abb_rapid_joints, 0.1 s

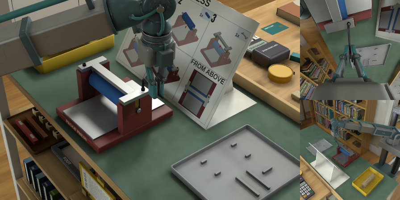R joints 32 107 146 146 0 -107 68, 660 -380 163, 0 0 -100, 99 -17 0, 3. Torso joints 541. Base. Camera 70 -1090 832, 50 62 -60, 78 -62 0
MoveAbsJ [31.9,107.0,145.6,145.6,0.0,-107.0,67.7], vmax, fine, tool0;
g_MoveTo 3.5;
Set_torso [541.4];
Set_base [0.0,0.0,0.0];

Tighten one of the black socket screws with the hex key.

MoveAbsJ [32.3,107.3,138.8,138.9,0.0,-107.4,80.1], vmax, fine, tool0;
g_MoveTo 0.0;
Set_base [0.1,0.0,0.0];
